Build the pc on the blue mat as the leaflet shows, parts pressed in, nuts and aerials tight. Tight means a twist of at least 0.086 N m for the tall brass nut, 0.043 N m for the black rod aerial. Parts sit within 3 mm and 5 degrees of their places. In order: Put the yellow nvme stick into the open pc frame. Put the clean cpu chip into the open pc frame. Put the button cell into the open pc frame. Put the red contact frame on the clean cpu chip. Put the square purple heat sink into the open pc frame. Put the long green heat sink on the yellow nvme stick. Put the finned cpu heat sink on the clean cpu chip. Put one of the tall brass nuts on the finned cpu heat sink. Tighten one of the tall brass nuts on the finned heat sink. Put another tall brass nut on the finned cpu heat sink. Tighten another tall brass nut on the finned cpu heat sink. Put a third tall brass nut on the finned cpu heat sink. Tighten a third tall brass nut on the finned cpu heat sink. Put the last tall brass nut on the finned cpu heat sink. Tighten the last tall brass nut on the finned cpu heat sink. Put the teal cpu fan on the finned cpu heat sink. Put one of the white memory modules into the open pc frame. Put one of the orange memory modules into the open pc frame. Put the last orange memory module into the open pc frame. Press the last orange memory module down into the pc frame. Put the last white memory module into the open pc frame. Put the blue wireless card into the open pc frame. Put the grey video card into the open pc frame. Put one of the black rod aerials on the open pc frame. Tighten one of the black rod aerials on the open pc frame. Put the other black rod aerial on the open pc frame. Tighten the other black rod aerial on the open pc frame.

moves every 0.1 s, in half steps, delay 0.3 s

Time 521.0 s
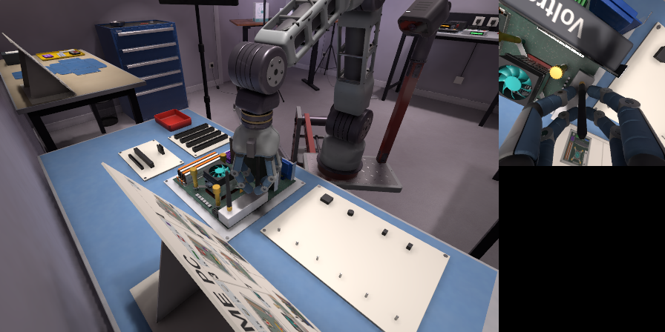C536 R502591356499600500599501483015t518485646i518516646m482508646r482490646e564500421

hold
hold
R500500500501502498500t500501501i500498500m500498500r500502500
R501500503501504498500t500504501i500495500m500495500r500505500
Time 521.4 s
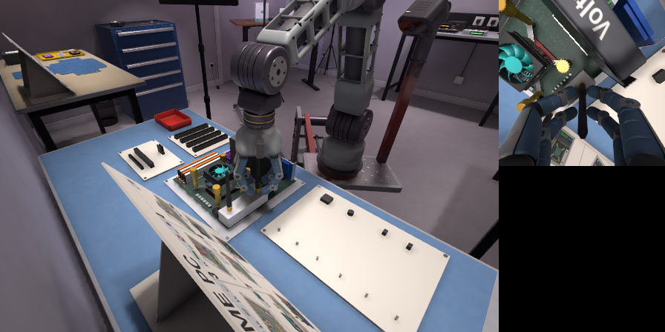C536 R503591355500600500600500502015t518485646i518516647m482515647r482485647e564500421

Ri500494500m500495500r500505500
R500500500500504500500t500506500i500494500m500495500r500505500
R498500499500506500500t500501500i500499500m500495500r500506500
R498500499500510500500t500501499i500500499m500495500r500506500
R497502501500518500500t500504498i500495498m500498499r500502499
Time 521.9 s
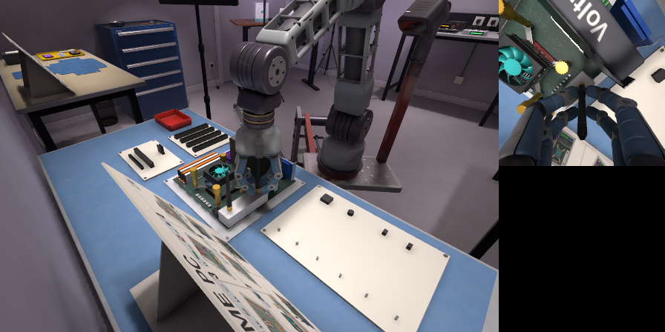C536 R503591356500600500600500500010t518487647i518513647m482512647r482488647e564500421

R496502500500532500500t500511496i500485494m500490495r500509495
R492500502500556500500t500517493i500476490m500481490r500518490
R488500505500580500500t500520490i500472485m500477486r500523486
R487500506500592500500t501517492i500476488m500481490r500519490
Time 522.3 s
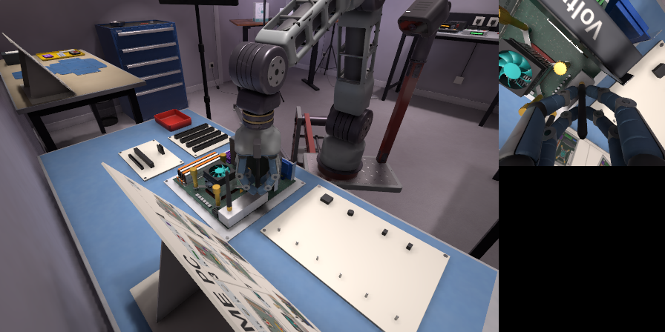C536 R503591356500600500600500492009t518488647i518513647m482507647r482493647e564500421

R487500506500594500500t501511495i500483492m500489494r500511494
R490500510501594498500t501509496i500486494m500492496r500508496
R491500511501594498500t501511495i500484493m500490495r500510495
R495500513500594500500t501512495i500482492m500488494r500512494
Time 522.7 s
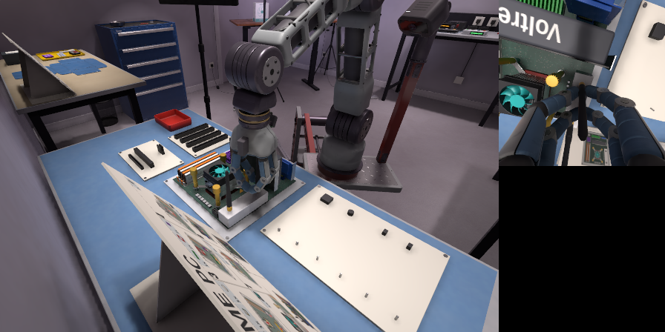C536 R501591357500600500582500442006t518490647i518512647m482505645r482495645e563500421

R497500514500588500500t501513494i500481491m500487493r500514493
R500500509500556500500i500480491m500486493
Rt501514494
Rt501515493i500477489m500484491r500517491
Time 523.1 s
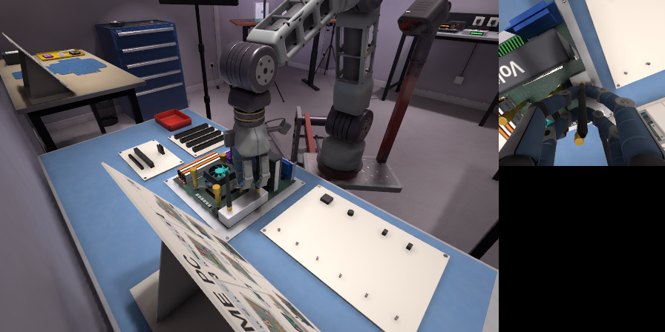C536 R499591359500600500526500403006t518489647i518512647m482506645r482494645e562500422

Rt501517492i500475488m500481490r500519490
Rt501513494i500480491m500485492r500515492
R500500500500498500500t500505499i500493498m500495498r500505498
R501500498500488500500t500499500i500501500m500501500r500499500
R502500492500454500500
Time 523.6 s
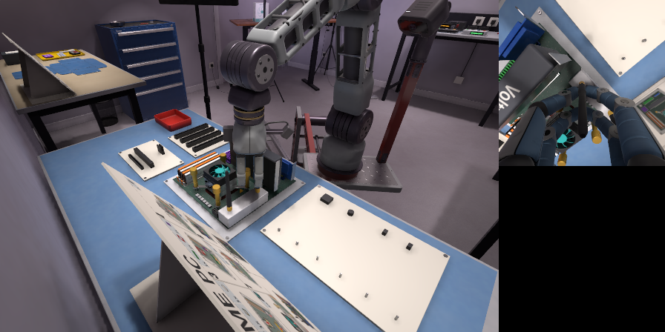C536 R499591360500600500502500400006t517490647i518512647m482505645r482495645e563500422

R502500488500418500500i500501500m500501500r500499500
R506500485500402500500t500499500r500499500
R510500487500398500500t500497500i500503500m500502500r500497500
R511500488500398500500t501495499i500504499m500506500r500494500
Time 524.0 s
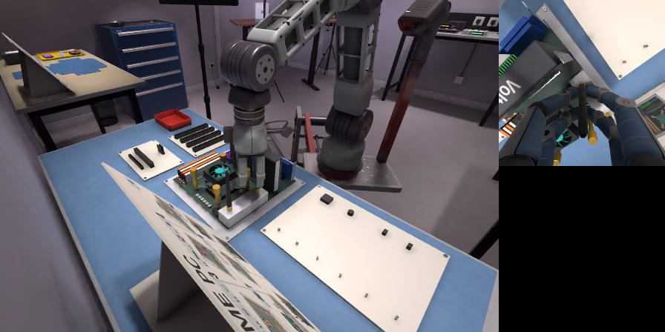C536 R499591359500600500516500401009t517488647i518514648m482507646r482493646e563500422

R512500491499406502500t501497499i500502499m500507500r500494500
R507500495499440502500m500506501r500495501
R503500499500478500500t500501500i500499500r500497501
Rt500501500m500502501
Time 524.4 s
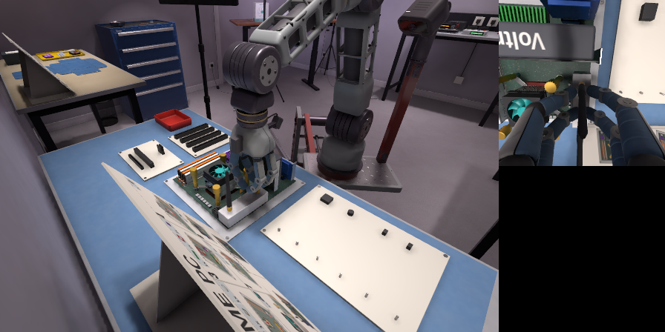C536 R501591357500600500579500438015t517485647i518516647m482509645r482490646e562500421

hold
Rt500501500i500498500m500499500r500501500
Rt500504500i500495500m500495500r500505500
Rt500504500i500494500
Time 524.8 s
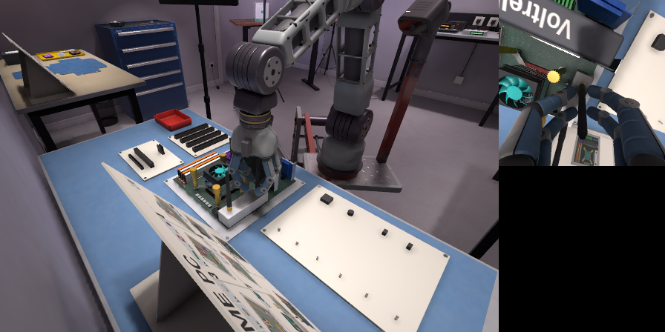C536 R501591356500600500592500461015t518484646i518516647m482515647r482485646e563500421

R497500501500502500500t500504500i500494500m500495500r500505500
Rt501500500i500500499m500495500r500505500
R499500502500504500500m500495500r500505500
R500500500500504500500t500499500i500499499m500495500r500505500
R500500500500506500500t500505498i500490497m500494497r500506497
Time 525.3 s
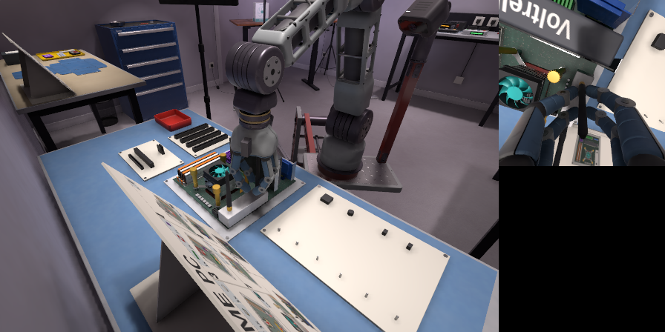C536 R501591356500600500592500460009t518488647i518513648m482510647r482490647e563500421

R497500501500512500500t500513494i500479491m500484491r500516491
R496500502500528500500t500520490i500470484m500475483r500525483
R494498503500538500500t500520490i500469483m500474483r500526483
R495498501500528500500
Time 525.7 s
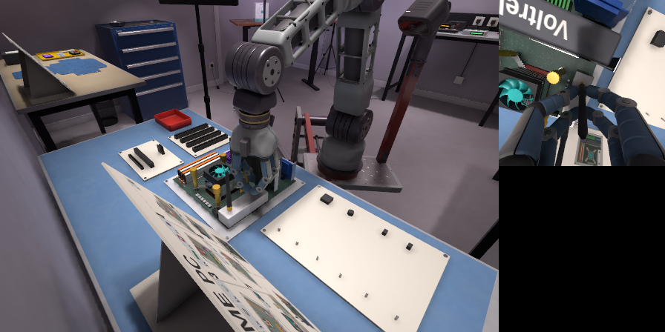C536 R501591356500600500590500457008t519488646i518512647m482506646r482494646e563500421

R497498501
hold
Rm500475485
R498498499500502500500
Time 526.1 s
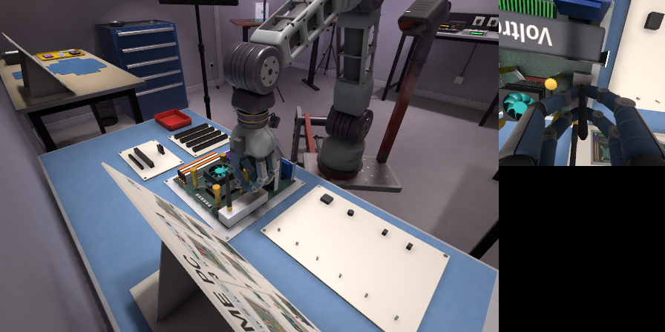C536 R501591357500600500579500439005t518490646i518511646m482505645r482495645e563500421

R497498501500508500500
R497498501500514500500
R497498501500512500500
hold
hold
